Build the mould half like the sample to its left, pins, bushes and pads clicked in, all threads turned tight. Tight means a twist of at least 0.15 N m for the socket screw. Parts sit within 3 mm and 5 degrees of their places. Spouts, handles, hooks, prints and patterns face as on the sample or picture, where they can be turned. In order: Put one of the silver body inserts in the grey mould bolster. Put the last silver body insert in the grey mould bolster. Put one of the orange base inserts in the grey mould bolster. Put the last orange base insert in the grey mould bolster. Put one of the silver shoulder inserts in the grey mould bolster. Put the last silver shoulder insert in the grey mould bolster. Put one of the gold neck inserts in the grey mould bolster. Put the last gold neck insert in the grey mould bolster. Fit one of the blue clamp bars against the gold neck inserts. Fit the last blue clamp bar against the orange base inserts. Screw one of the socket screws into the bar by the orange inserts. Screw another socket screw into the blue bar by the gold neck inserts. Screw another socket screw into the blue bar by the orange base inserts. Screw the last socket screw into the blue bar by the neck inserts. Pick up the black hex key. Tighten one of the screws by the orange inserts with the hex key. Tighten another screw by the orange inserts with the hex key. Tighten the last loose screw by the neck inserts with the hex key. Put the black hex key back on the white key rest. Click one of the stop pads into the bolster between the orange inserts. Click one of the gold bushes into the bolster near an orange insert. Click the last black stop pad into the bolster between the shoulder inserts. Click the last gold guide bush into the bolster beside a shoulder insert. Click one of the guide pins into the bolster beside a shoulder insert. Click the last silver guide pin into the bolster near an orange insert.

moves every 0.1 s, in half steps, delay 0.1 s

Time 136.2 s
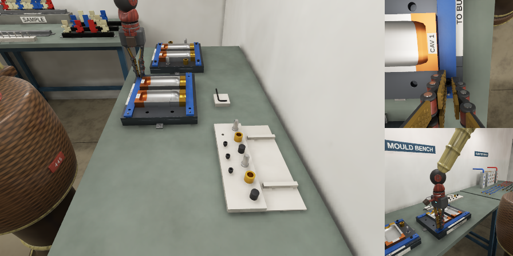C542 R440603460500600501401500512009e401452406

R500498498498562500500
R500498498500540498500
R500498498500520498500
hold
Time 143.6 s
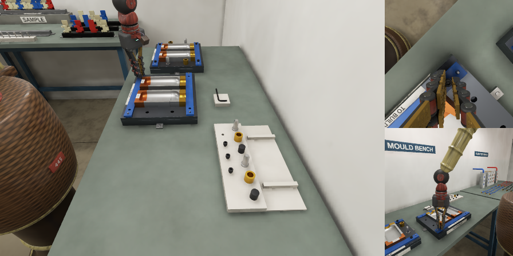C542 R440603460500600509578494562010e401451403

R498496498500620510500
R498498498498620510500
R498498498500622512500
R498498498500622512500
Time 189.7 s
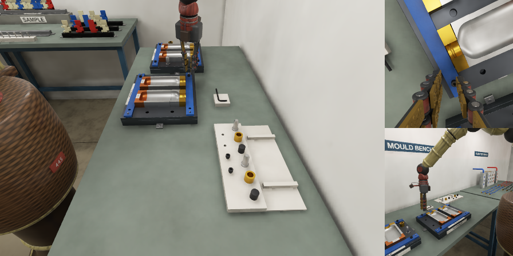C542 R496595453500600508402498520024e429461398

R522496420498398492500
R520496418498396492500
R520496420498396492500
R520496418498396492500
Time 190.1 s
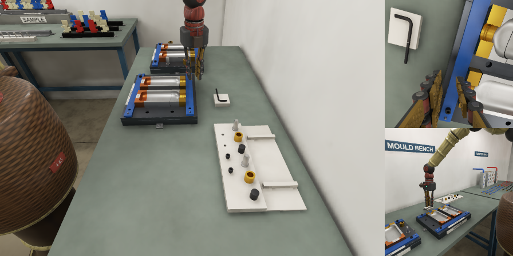C542 R501596436500600507414504450024e431459390

R520498418498396494500
R520496418498396494500
R522496420498394494500
R522496420498394494500
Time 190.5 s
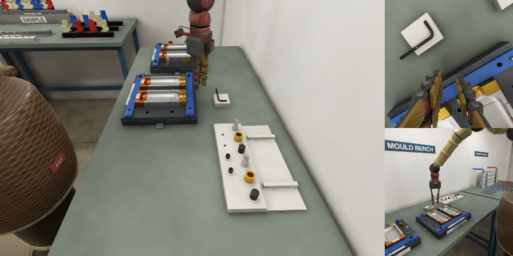C542 R506595420500600506470506405024e433457382

R520498418498396494500
R520496418498396494500
R520496418498396494500
R522494420498394496500
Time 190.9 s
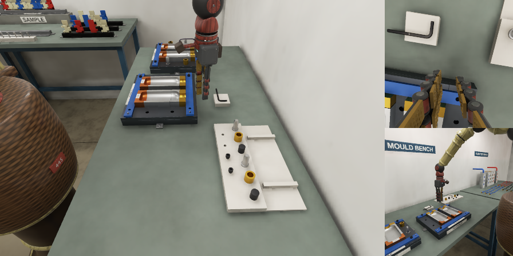C542 R510596405500600505533505406024e435457376

R522496420498394496500
R522496420498396496500
R520496420498396496500
R520496420498396496500
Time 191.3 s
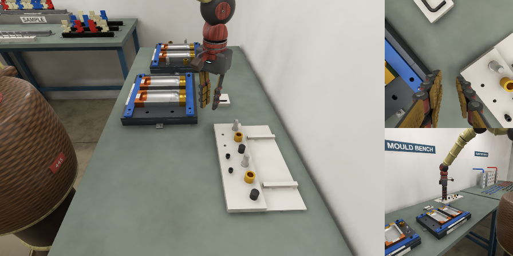C542 R515596387500600503592502461024e438457366

R520496418498396496500
R520498418498396496500
R520496418498394498500
R520496420498394498500
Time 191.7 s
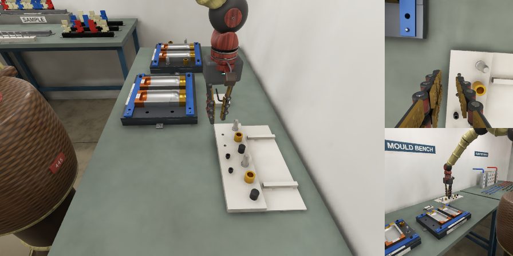C542 R519596371500600502594500533024e440457358

R522496420498396498500
R522498422498398498500
R518504428498408498500
R514508438500420498500
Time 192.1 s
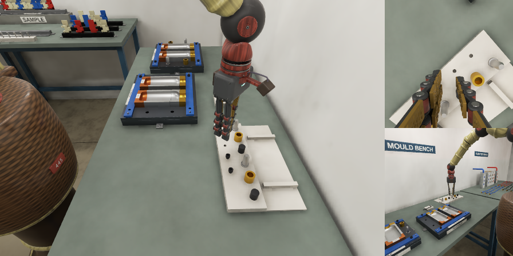C542 R524596355500600501550500587024e443459350

R508514456500444498500
R504516472498466500500
R500510488498484500500
hold
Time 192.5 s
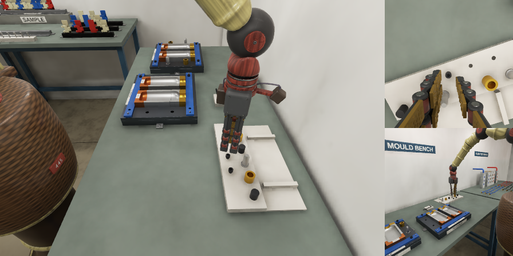C542 R526600348500600500523500597024e445462347

R498496500
hold
hold
hold
R498500498
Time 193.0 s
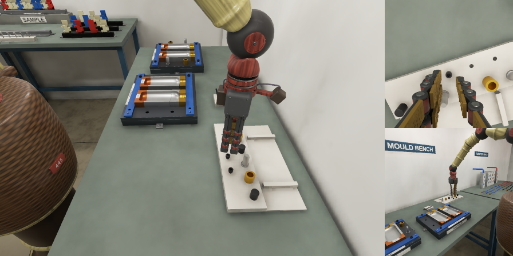C542 R526600349500600500523500597024e445462347

R498504498
R498514498
R498524500
R496534500
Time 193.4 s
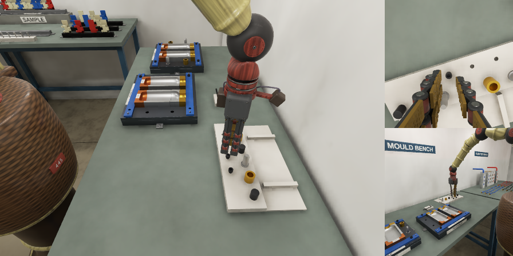C542 R526603349500600500523500597024e446464347

R496534498
R498524498
R498512498
hold
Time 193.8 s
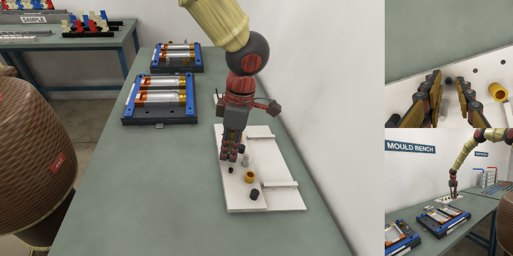C542 R526609349500600500523500597024e448468347

R496498498
R498496498500498500476
hold
hold
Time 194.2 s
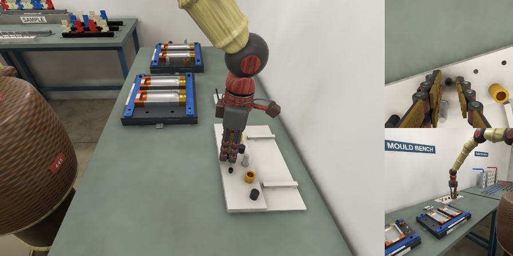C542 R526609349500600500522500598024e448468348

hold
hold
hold
hold
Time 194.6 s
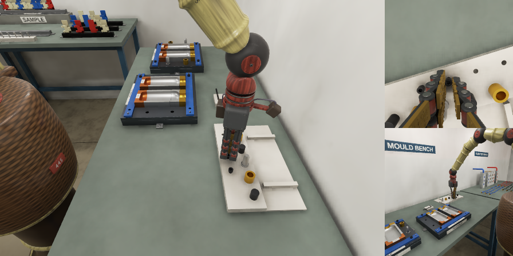C542 R526609349500600500522500598010e448468348

hold
hold
hold
hold
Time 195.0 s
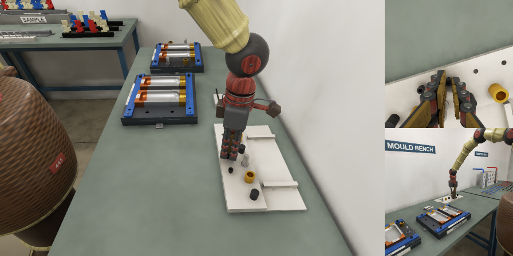C542 R526609349500600500522500598009e448468348

hold
R496492498
R496484498
R498470498
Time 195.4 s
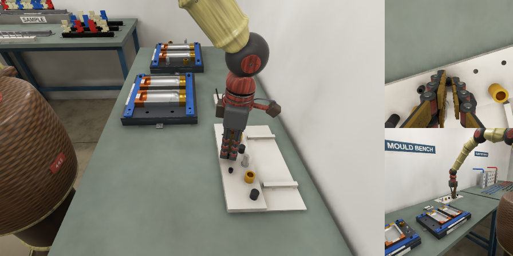C542 R526608349500600500522500598009e448467347

R498458500
R496444500
R490436504
R472442514500496500500
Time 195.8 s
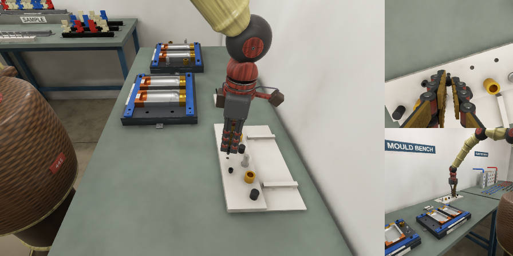C542 R525600349500600500522500598009e445463348

R448458528500490500500
R420478544500484500500
R398490558500478500500
R382498566500476502500
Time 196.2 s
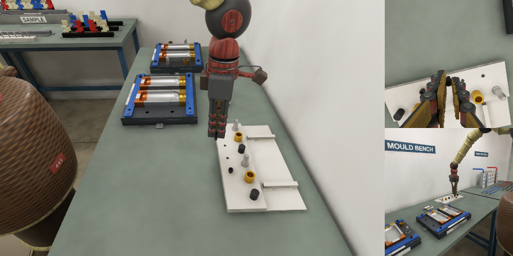C542 R511593358501600500512500599009e434451352

R378496568502474502500
R378496568502474502500
R378498570502474502500
R376498570500476502500
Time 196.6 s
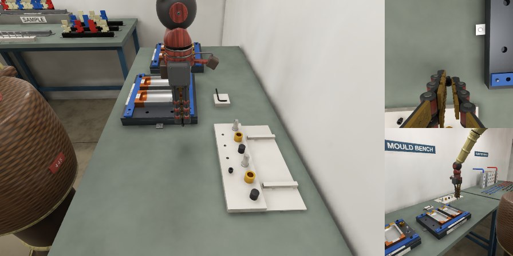C542 R489593371501600500496500600009e423444357

R376498570500476502500
R378498570502474502500
R378496570502474502500
R384496566502476502500
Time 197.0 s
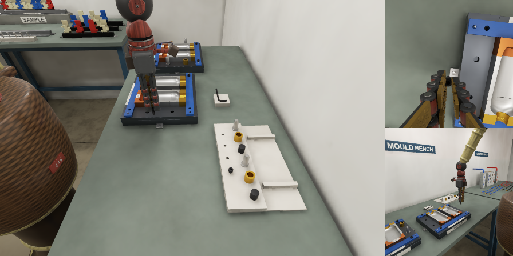C542 R461593388501600499476501597009e407436366

R394498560502478502500
R416506548502482504500
R440512534502488504500
R470518518502494502500
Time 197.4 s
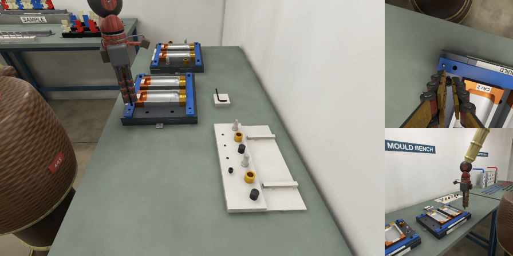C542 R444594398501600499464501593009e399435371

R488518506
R496510498
R498500498
hold
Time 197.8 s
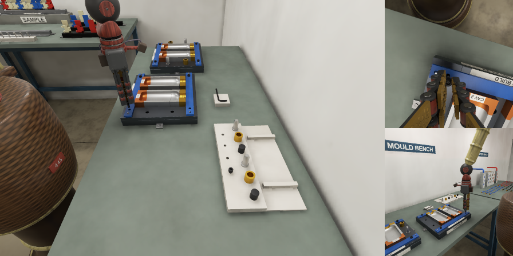C542 R442597399500600500463500593009e400436372

hold
hold
hold
hold
hold
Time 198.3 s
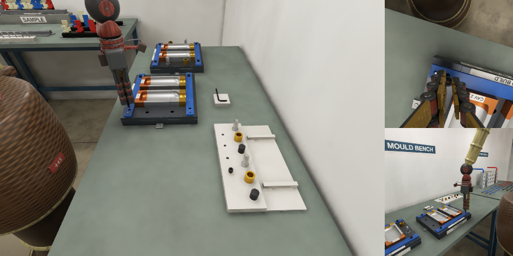C542 R442597399500600500463500593009e400436373

R498498498
R498500498
R498504498
R498510498
R498514498
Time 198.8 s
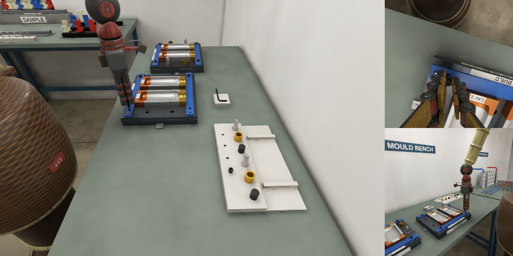C542 R442599399500600500463500593009e401437373

R498516498
R498516498
R498512498
R498508498
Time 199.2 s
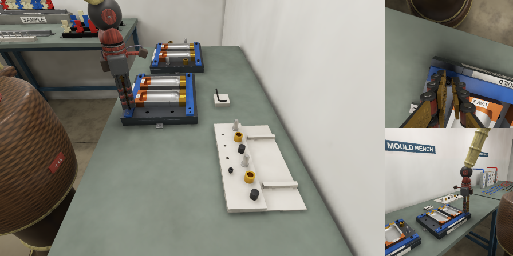C542 R443602399500600500463500593009e403439375

hold
hold
hold
R498498498500510500500
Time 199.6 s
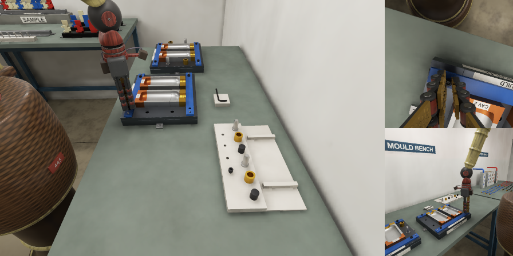C542 R442603399500600500463500593009e404439375

R498496498500524500500
R498496498500548500500
R500496498500572500500
R500496498500596500500
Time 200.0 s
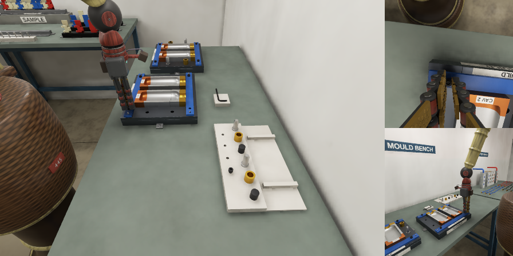C542 R442603399500600500494500600009e404439375

R500496498500610498500
R500496498500618498500
R500496498500620500500
R500496498500622500500
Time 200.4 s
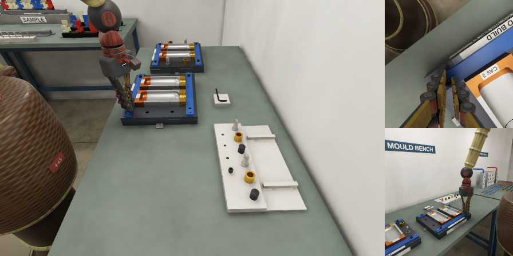C542 R443603399500600500560499580009e404439375

R500496498500622500500
R500496498500622500500
R498496498500622500500
R498496498498622500500
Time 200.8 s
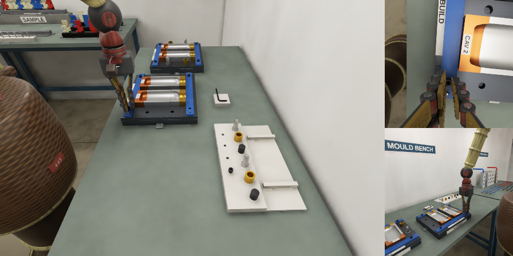C542 R443603399500600501600500507009e404439374

R500496498500622500500
R500496498500622500500
R500496498500622500500
R500496498500622500500
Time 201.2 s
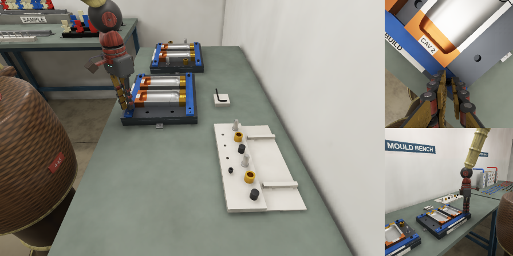C542 R443603399500600500570500429009e404439375

R500496500500622498500
R500496500500622498500
R500496500500622498500
R500496500500622500500
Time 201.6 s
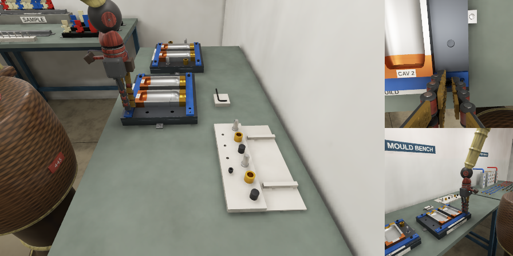C542 R442603399500600500481500402009e404439375

R500496498500622500500
R500496498500622498500
R500498498500622498500
R500498500500622498500
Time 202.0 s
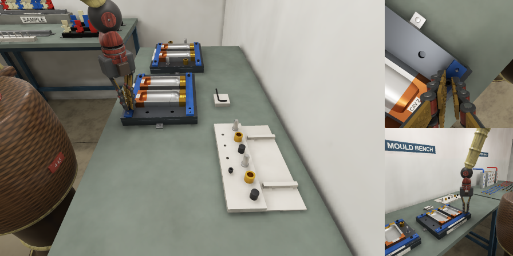C542 R442603399500600500419500441009e404439375

R500498500500622498500
R500498498498620498500
R500498498498618500500e510500508
R500498498500606500500
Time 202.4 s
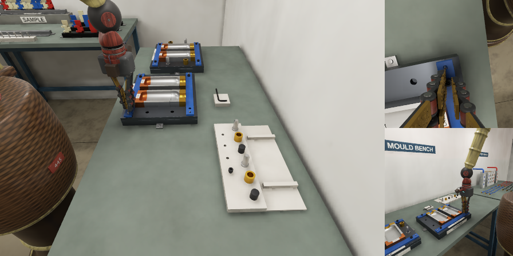C542 R442603399500600500405500532009e405439375

R500498498500590498500
R500496498500562498500
R500496498500540498500
hold
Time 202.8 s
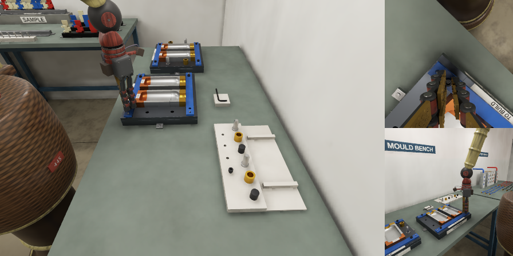C542 R442603399500600501429500571009e405439375

R500496498500506500500
hold
hold
R500496498500498498510
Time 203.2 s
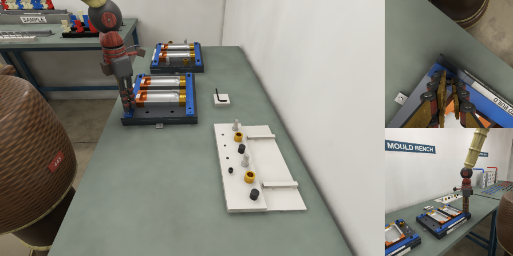C542 R442603399500600500433499575009e405439375

R500496498500498498509
hold
hold
R496498498500500500500
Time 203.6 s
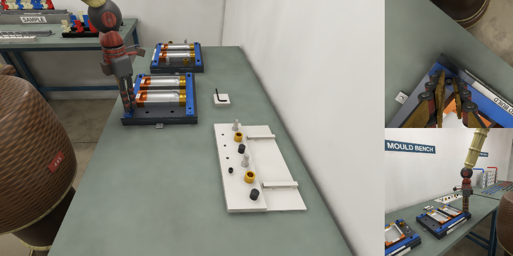C542 R443603399500600500433500574018e405439375

hold
R496496498
R498492498
R498488498
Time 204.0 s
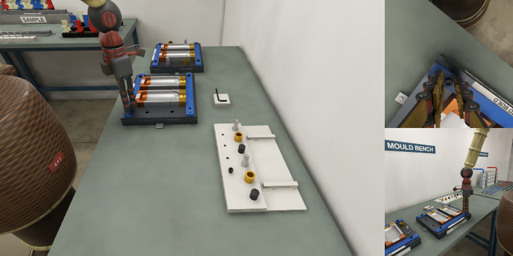C542 R442603399500600500433500574018e404439375

R498486498
R498488498500496500500
R498490498500484500500
R498492498498464500500
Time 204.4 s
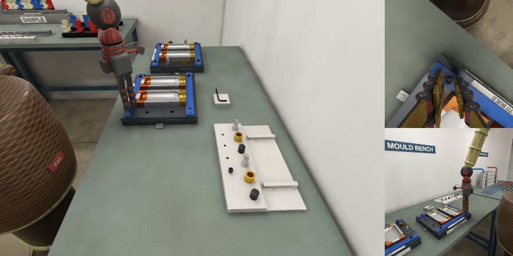C542 R442601399500600500430500571018e403438374

R498492498498432500500
R498494498500404500500
R498496498500386502500
R498498498498380502500
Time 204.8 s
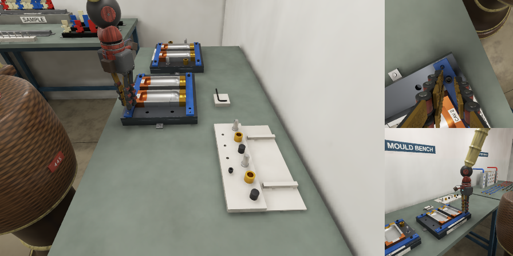C542 R442600399500600499402500519018e403437375

R500498498498378502500
R498498498500380502500
R498496496500378502500
R498496496498378502500
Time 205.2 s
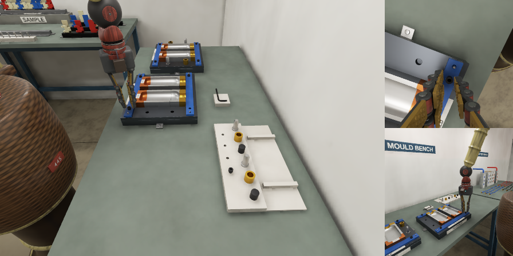C542 R443600399500600498422499438018e403437375

R500496498498378504500
R498496500498380504500
R500496500498378504500
R498496498498378504500
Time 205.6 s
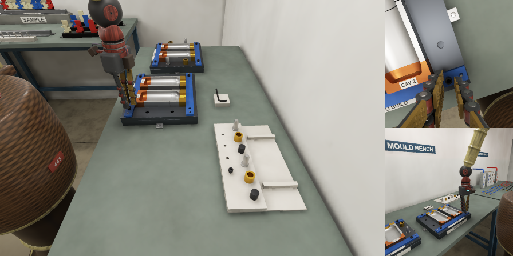C542 R443600399500600496496496400018e404437376

R498496498498378506500
R496498498498378506500
R498498500500378506500
R498496500500380506500
